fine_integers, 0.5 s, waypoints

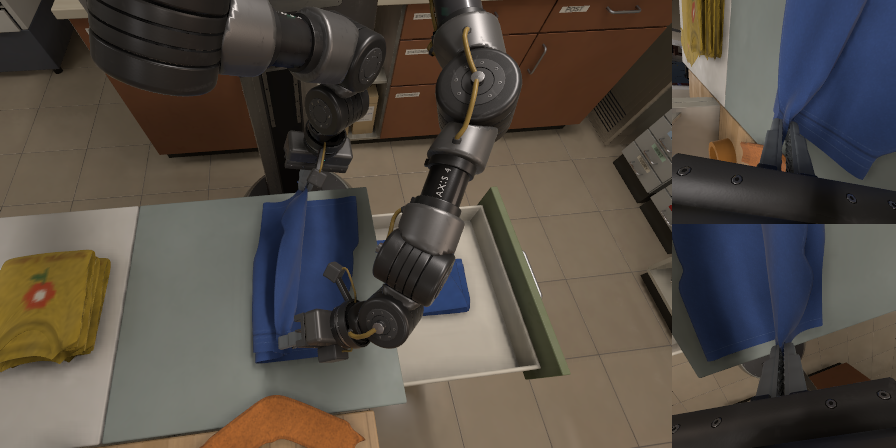R 345 -16 950, -4 -27 -96, -14 -95 27, 4. L 625 -110 906, -11 -73 -67, 10 66 -74, 6. Base. Camera 730 -73 1523, -44 14 -89, 26 97 3
34533,-1563,94970,28607,-2083,-371,366,62485,-11015,90638,-2014,-28118,12465,635,0,0,0

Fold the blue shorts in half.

35147,2126,90733,28146,-2072,-321,0,62807,-9150,88987,-2037,-27936,12849,734,0,0,-1
